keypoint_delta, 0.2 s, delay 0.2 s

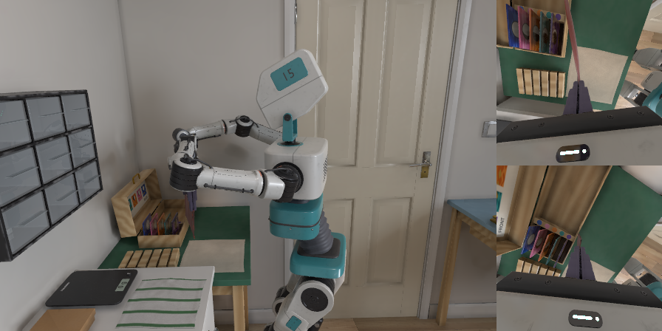R -301 495 1384, -1 100 3, 95 0 32, 2. L -237 494 1193, -2 100 4, 95 0 32, 2. Base. Camera 700, -1 27 96, 100 3 0

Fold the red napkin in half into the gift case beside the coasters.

R500500501504500501495500498 L499500501497500497505500500 B500500499
